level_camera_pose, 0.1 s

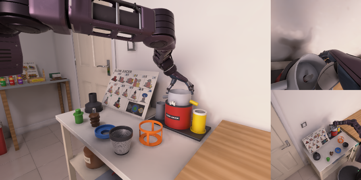R 219 188 686, 1 100 2, 100 -1 0, 81, tips 13 -20 98, 18 99 99, 4 99 101, -10 96 99, -24 89 85. Base. Camera 367, 0 24 97, 100 2 0
R555547421501600502600499500081t500500500i500500500m500500500r500500500l500500500 B500500500

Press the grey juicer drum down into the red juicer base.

R555548421502600502600498500081t496506502i499488505m501494501r501493502
